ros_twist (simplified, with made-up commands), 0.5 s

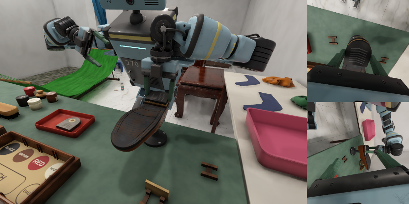R 354 -34 279, -14 86 -49, -9 48 87, 110. L 416 296 185, 0 0 -100, -16 99 0, 74. Base. Camera 825 504 400, -77 -43 -47, -50 86 3

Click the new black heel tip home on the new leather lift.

right_twist: {linear: {x: 0.000, y: 0.000, z: 0.000}, angular: {x: 0.00, y: 0.00, z: 0.00}}
right_gripper: {position: 0.110}
left_twist: {linear: {x: 0.000, y: 0.000, z: -0.005}, angular: {x: 0.00, y: 0.00, z: 0.00}}
left_gripper: {position: 0.060}
cmd_vel: {linear: {x: 0.000, y: 0.000}, angular: {z: 0.000}}
